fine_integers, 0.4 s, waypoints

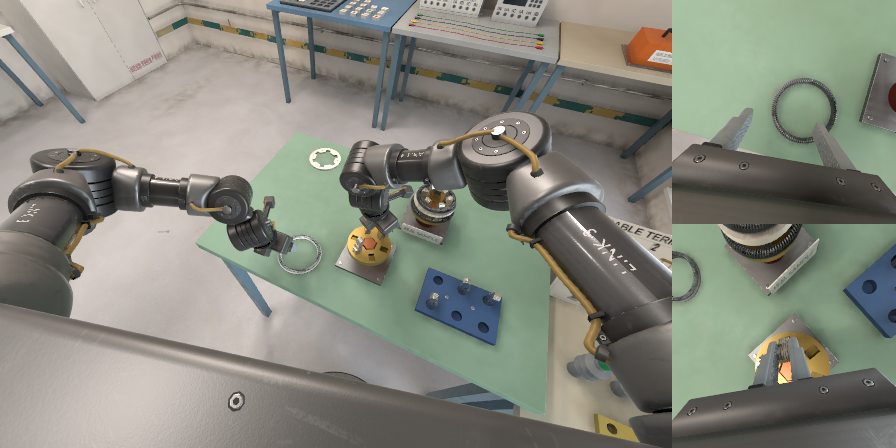R 570 -35 126, 26 -25 -93, -70 -71 0, 15. L 485 249 95, 42 -1 -91, -18 -98 -7, 84. Base. Camera 121 14 760, 56 11 -82, 19 -98 0
57019,-3546,12611,27399,-11311,5076,1547,48517,24867,9491,-30235,3042,-6599,8373,0,0,0

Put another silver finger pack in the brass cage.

56948,-3559,12193,27409,-11312,5090,0,48507,24861,9497,-30235,3043,-6601,8373,4,0,0
